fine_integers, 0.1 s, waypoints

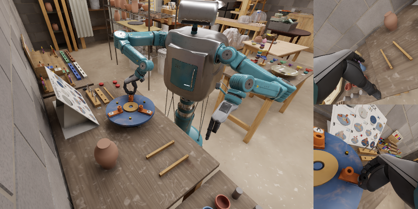R 439 -198 120, 1 0 -100, 46 -89 0, 23, tips 15 27 124, 24 63 125, 6 66 126. L 474 387 212, -1 0 -100, -100 -1 1, 72, tips 15 12 123, 16 -106 124, 6 -44 74. Base. Camera 1003 504 706, -61 -51 -61, -66 75 3
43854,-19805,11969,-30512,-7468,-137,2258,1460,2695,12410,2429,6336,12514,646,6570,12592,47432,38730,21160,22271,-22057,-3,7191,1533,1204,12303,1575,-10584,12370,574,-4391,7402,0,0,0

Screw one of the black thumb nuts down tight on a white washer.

43497,-19792,12365,-30044,-9309,1,2413,1417,2534,12415,2424,6306,12552,643,6663,12540,47393,38701,21141,22138,-22200,-14,7176,1560,1149,12354,1579,-10500,12400,603,-4383,7452,43,54,4
